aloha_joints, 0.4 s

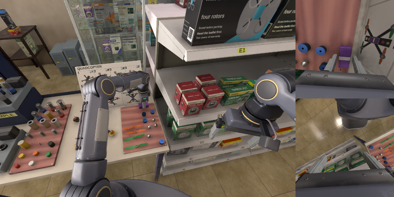R joints -18 -7 3 108 -18 87 23, 307 -205 305, 0 0 -100, 0 100 0, 110. L joints 3 62 12 58 -34 66 -46, 630 184 32, 0 0 -100, 89 45 0, 46. Torso joints 541. Base. Camera 52 18 701, 68 16 -72, 23 -97 0
[0.058, 1.076, 0.212, 1.008, -0.589, 1.158, -0.794, 0.42, -0.317, -0.127, 0.053, 1.890, -0.319, 1.513, 0.410, 1.00, 0.541, 0.000, 0.000, 0.000]

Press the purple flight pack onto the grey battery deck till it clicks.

[0.063, 1.088, 0.208, 1.011, -0.592, 1.140, -0.793, 0.42, -0.317, -0.127, 0.053, 1.890, -0.319, 1.513, 0.410, 1.00, 0.541, 0.000, 0.000, 0.000]
